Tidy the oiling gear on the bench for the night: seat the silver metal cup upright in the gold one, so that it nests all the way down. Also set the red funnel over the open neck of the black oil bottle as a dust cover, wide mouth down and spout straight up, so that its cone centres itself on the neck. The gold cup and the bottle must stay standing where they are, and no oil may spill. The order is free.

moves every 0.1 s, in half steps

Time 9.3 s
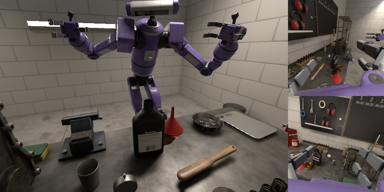C521 R415481420547507412412502453128e388513550 L590487424424507436437471572128e628545519

hold
R500506500 L500506500e507500507
R501518499e501514499 L500520500e516502521
R501532499e503528500 L501534499e521510526
R500544500e506532503 L501546499e520520528
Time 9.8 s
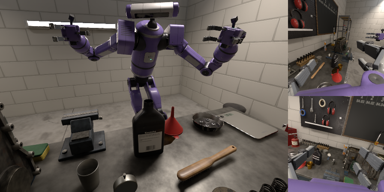C521 R415485419547507412412502453128e388516550 L590491424424507436437471572128e631546523

R500554500501500501500e508524512 L500554500501500501500e516528526
R500552500e507526510 L500550500e513530520
R500544500500500500500e506536503 L500544500e512528513
R500540500e507540499 L500540500e511528512
R500538500e507540499 L500538500e509526510
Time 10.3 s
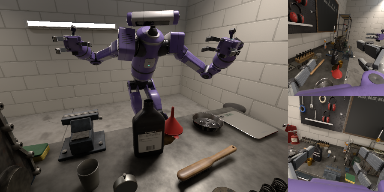C521 R415499419547508412412502453128e390526551 L590506424424507436437470572128e634554528

R500536500e507538499 L500536500e509524510
R500534500e506526503 L500534500e512522510
R499526501e504520504 L500526503499500499500e517516509
R500512503499500499500e503514503 Le515504508
hold
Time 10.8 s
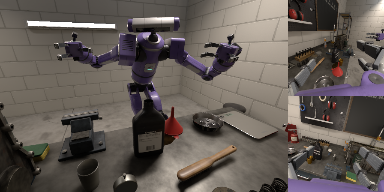C521 R415506420547507412412502453128e392533552 L590512424424507436437471572128e638559531

hold
hold
hold
R506512483504500502496 L500500500
R513526464508500506493
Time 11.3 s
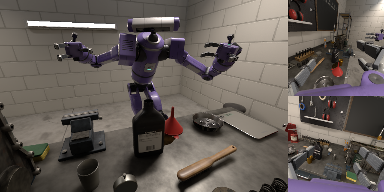C521 R416507417547509412412502453128e391532551 L590512424424507436437471572128e638558531

R524540443512500508500
R530550429517500509489
R535556419518500511500
R535558417519500509496
R535558417521500511500
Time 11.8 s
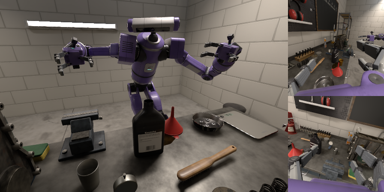C521 R423520399546525415412501452114e379510534 L590512424424507436437471572128e638558531

R535558417519500512496
R536560415519500512500
R535560417519502512496e508380360
R532556422518502511500e519406366
R530550429517500509500e519450382
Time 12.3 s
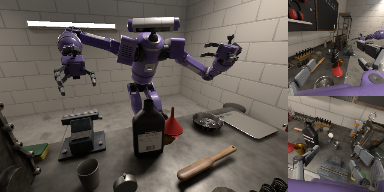C521 R434537375543546422412500452106e377481499 L590512424424507436437471572128e638558531

R530550429517500509496e515492392
R530554421517500509500e512524394
R531558415518502511496e518540389
R532558414519502512500e529538387
R534556415519500512496e540530387
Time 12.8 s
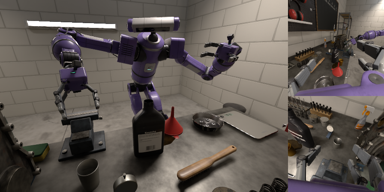C521 R444553353538563432413501451096e382487469 L590512424424507436437471572128e638558531

R534556415519500512500
R532550417516502512496
R530550424515502511500
R524542437514500509496
R516530455511500506500
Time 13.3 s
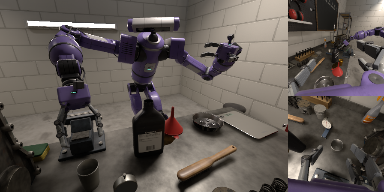C521 R452566333532576443413500451087e399488442 L590512424424507436437471572128e638558531

R508516476
R502504490
hold
hold
R501500499
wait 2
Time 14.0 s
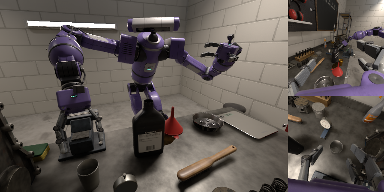C521 R453567331532576444413500451087e403488438 L590512424424507436437471572128e638558531

hold
R505514493501500501495
R508528485501500501491
R512542478500500500500e532508470
R512546475500500500490e540506466
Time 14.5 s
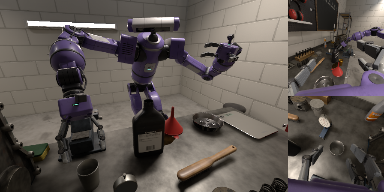C521 R454573328531577444413500451085e408489434 L590512424424507436437471572128e638558531

R511538476e534510472
R508532482e529508479
R506528486
R505520487
R503512494
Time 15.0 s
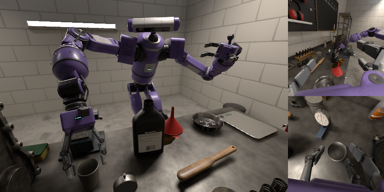C521 R457582323531577444413500451077e415492427 L590512424424507436437471572128e638558531

hold
R500500500
R500500500500500500470
hold
hold
R500500500
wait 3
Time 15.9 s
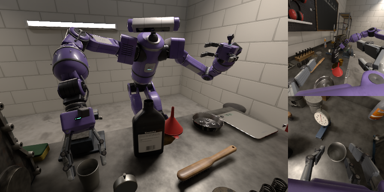C521 R457582323531577444413500451069e415493427 L590512424423507436437471572128e638558531

hold
hold
hold
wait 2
R507482499
R513464502500496500500
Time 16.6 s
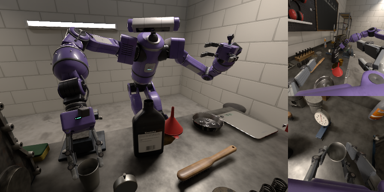C521 R457581323531577444413500451054e415492427 L590512424423507436437471572128e638558531

R522450524500492500500
R526450549500488500490 L500500500
R528462575499488499500
R526480593500488500500
R525492599501488499500
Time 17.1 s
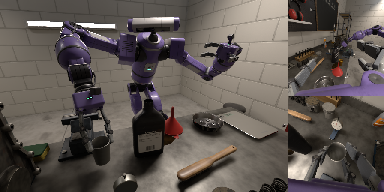C521 R463571335536577446417499444054e405484437 L590512424423507436437471572128e638558531

R524496600501490499500
R527494600501490499500
R530486598501490499500
R500500500500500500500
hold
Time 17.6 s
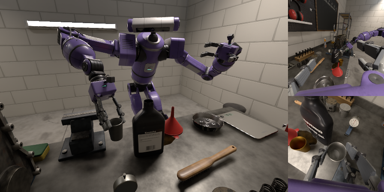C521 R469568357540576448421499438054e394487447 L590511425423507436437471572128e638559531

hold
R497498500
hold
hold
hold
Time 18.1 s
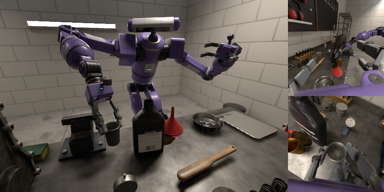C521 R468569354539576449421499439054e396487446 L590512424424507436437471572128e638558531

hold
hold
R500500500
Re499506501
hold
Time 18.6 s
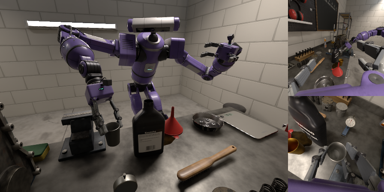C521 R468569354539576449421499439054e396487446 L590512424424507436437471572128e638559531

hold
hold
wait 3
R501500501
R507500507
R500500500
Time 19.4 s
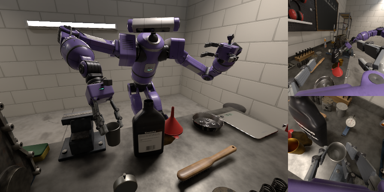C521 R468569355539576449421499439054e396487446 L590512424423507436437471572128e638559531

hold
hold
hold
hold
R499500496
R491506476
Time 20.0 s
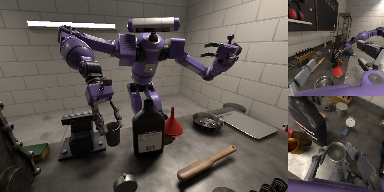C521 R468569354539576449421499439054e396487446 L590512424424507436437471572128e638559531

R484512453
R481512444
R483510448
R486508461
R490506474
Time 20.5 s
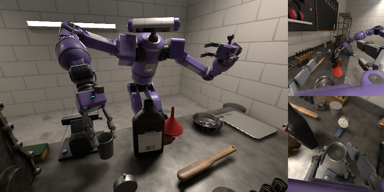C521 R464572342539577449421500439054e404485438 L590512424424507436437471572128e638559531

hold
hold
hold
hold
hold
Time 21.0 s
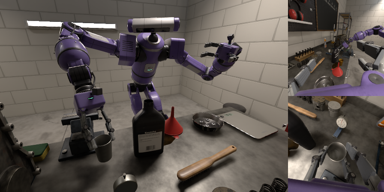C521 R463572340539576449421499439054e405485438 L590512424424507436437471572128e638559531

Re497506500
Re491514502
hold
Re491514502
R501498499
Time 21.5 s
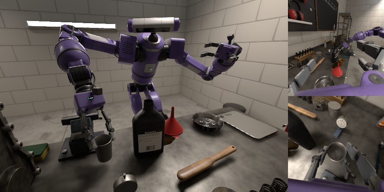C521 R463573340539577449421499439054e403488438 L590512424423507436437471572128e638559531

Re493514501
hold
hold
hold
hold
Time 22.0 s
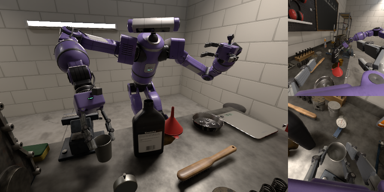C521 R463572340539576449421499439054e402489439 L590512424423507436437471572128e638559531

R504494516
R506488533500498500500
R510480553500496500500
R515476567500494500500
R521470576501492499500
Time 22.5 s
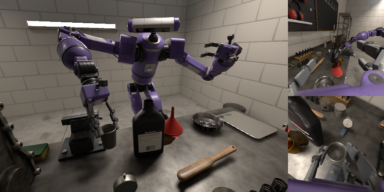C521 R466568353540576450423499436054e396488446 L590512424423507436437471572128e638559531

R526468579501492499500
R533464578501492499500
R541464571501492499500
R547470555503494500500
R549478539501494501500
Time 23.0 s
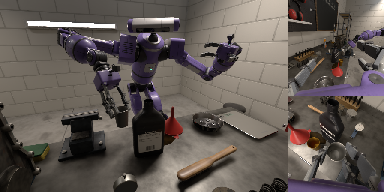C521 R476559371543577453427500432054e389489455 L590512424423507436437471572128e638559531

R543486520
R532494509501496499500
R517498504
hold
R500500500
hold
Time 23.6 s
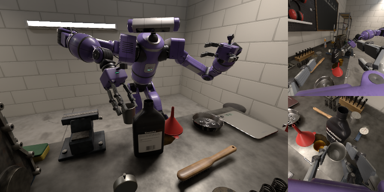C521 R481558373545577454428500430054e391488453 L590512424424507436437471572128e638559531

hold
R518500508496498496500
R536500519493494493500
R557502529489490488500
R569504534487486485500
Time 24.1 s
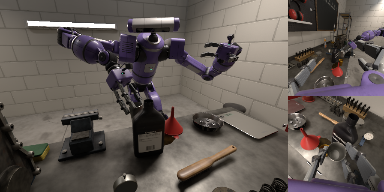C521 R491558377552570452432500426054e391488452 L590512424424507436437471572128e638559531

R568508533487488485500
R554514527489490488500
R530522518
R508526506499498499500
R501524501
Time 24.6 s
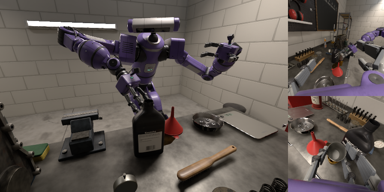C521 R500562382560563451437500422054e395488447 L590512424424507436437471572128e638559531

R499522501
R497516500503500503500
R499510499504500504500
R501508499505500506500
R503508497507500507500
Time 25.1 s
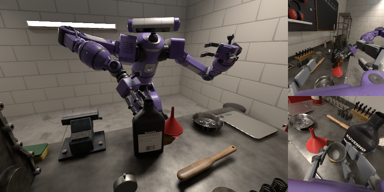C521 R500567382558567454437500422054e397488445 L590512424424507436437471572128e638559531

R504506496507500510500
R506506495508500512500
R507506493509500510500
R506506495508500509500
R504508496505500509500
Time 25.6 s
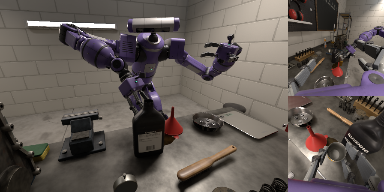C521 R502569381551575459437500422054e402486440 L590512424424507436437471572128e638559531

R503512497
R503516500501500501500
R499518501
hold
R499508501
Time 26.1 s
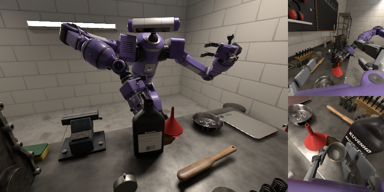C521 R502571381550577459437499422054e404486438 L590512424424507436437471572128e638559531

hold
hold
R499506501503500500510
R499502501503500500527
hold
R500502500
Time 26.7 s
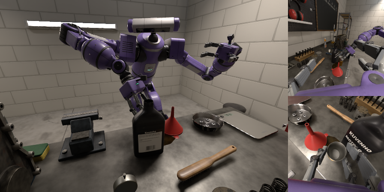C521 R502571381550577460437500422066e404486438 L590512424423507436437471572128e638559531

hold
hold
hold
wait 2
R487490509 L486512494504496496493
R475480520 L469526487509492492486
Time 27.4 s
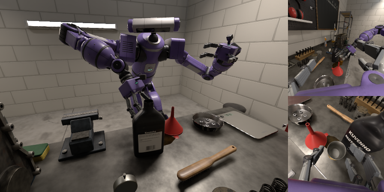C521 R500570382550577460437500422081e402486439 L588514423425510435435471570128e639558531

R459468532 L453538481515488489500
R449460536 L442550475519484485478
R434458520497504497500 L433558469522482483500
R422462498493510495500e443520580 L429560467522482483476e532412470
R419468477490514492500e454516574 L426560467523482481500e524424440
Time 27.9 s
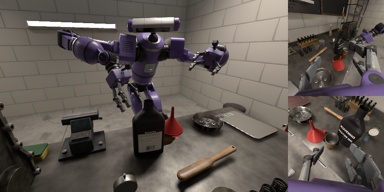C521 R483559386550574455433499426081e387491458 L571528415438533429421469553099e646541529

R420472462491516490500e465516565 L428560468525482483492e510454413
R418472455491516490500e470516560 L431560469525482483500e491494392
R418472455489516491500e476518551 L429558467523480481492
R418474455489516491500e478514550 L426558470522480483500
R420474457489516491500e484512542 L426556473522482483492
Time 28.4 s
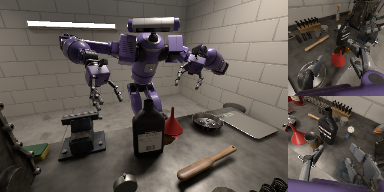C521 R461552374548564440423499436081e379495474 L551545406459558429409474532083e642540499

R427476461489514491500e487512536 L432552479522484483500
R438480467492512491500e492508527 L438544483519486485491
R454486477495510494500e493508520 L454534488513488488500
R470488484494508497500 L469522493509492492500
L486510499
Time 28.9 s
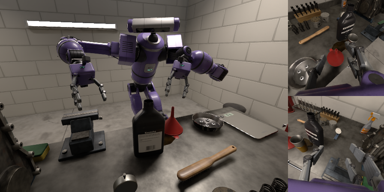C521 R448547367546557432417500444081e377497480 L538554403474570434404481518070e626545473

R496498498 L497502500
hold
hold
hold
L496516493500500500495
L494534484500500500489
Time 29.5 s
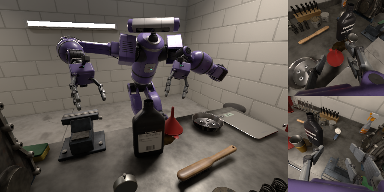C521 R448547367546557432417500444081e376498480 L538555402474570434404481518070e625546473

L488554475
L489564470500500500484
L487560471
L490550474
L490538477
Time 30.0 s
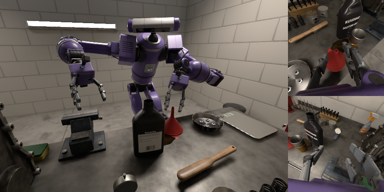C521 R448547367546557432417500444081e376498480 L535571395473571434404481518053e621554474

L491530478500500500497
L491526481
L494520484
L496512493
L499504499
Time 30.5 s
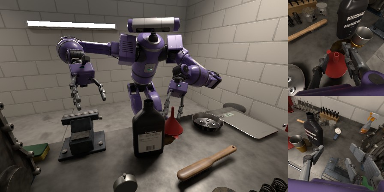C521 R448547367546557432417500444081e376498481 L533577390473571434404481518050e618558473

hold
L500498500500500500467
hold
hold
hold
hold
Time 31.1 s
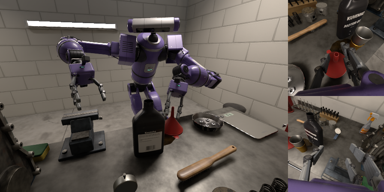C521 R448547367546557432417500444081e376498481 L533577390473571434404481518043e618558473

hold
hold
hold
hold
L500502500500500500490
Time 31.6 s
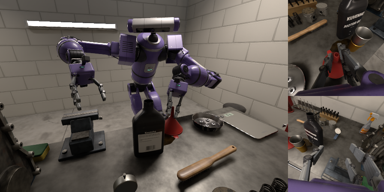C521 R448547367546557432417500444081e376498481 L533577390474571434404481518023e618558473

hold
hold
L501502499
hold
hold
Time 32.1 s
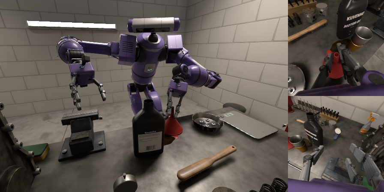C521 R448547367546557432417500444081e376498481 L533577390474570434404481518022e618558473

L502484493e505484490
L503462486501502501500
L504436478
L504418472500502500500
L503408468500504500500
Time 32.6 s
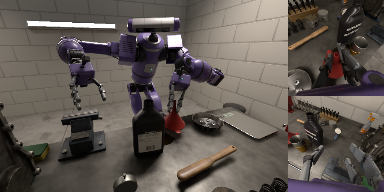C521 R448547367546557432417500444081e376498481 L534564386472571435404481520022e618550467

L502404466500504500500
L499404466500504500500
L496402466
L495404464497504500500
L490406463
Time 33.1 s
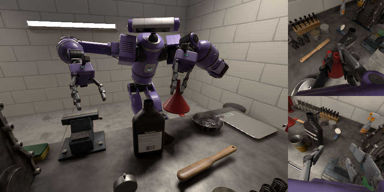C521 R448547367546557432417500444081e376498481 L533538376470571436405481523022e614534456

L483406461500504500500
L472410461500504500500
L455422460497504500500
L438438459
L424458456499502501500
